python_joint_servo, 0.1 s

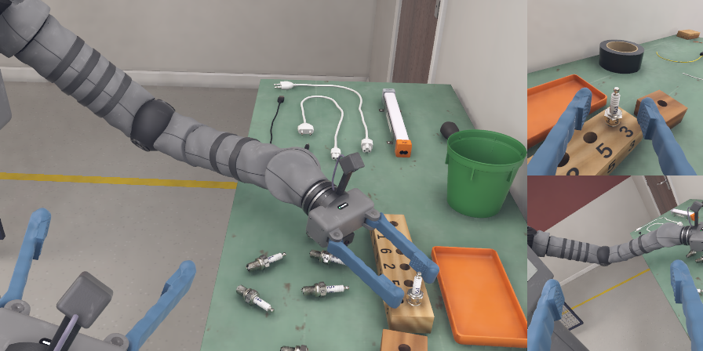R joints 8 40 17 111 -87 111 -71, 398 -251 249, 1 100 -7, 94 -4 -35, 124. L joints 39 15 -45 77 -123 25 -37, 722 -53 60, 66 -72 -22, -75 -66 -6, 56. Camera 567 -644 577, -6 85 -52, 100 7 0
right.servo_j([0.139, 0.690, 0.301, 1.931, -1.521, 1.938, -1.240])
right.gripper.move(0.124)
left.servo_j([0.678, 0.264, -0.786, 1.342, -2.150, 0.443, -0.649])
left.gripper.move(0.056)

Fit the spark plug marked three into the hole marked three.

left.servo_j([0.717, 0.347, -0.761, 1.554, -2.459, 0.762, -0.404])
left.gripper.move(0.063)
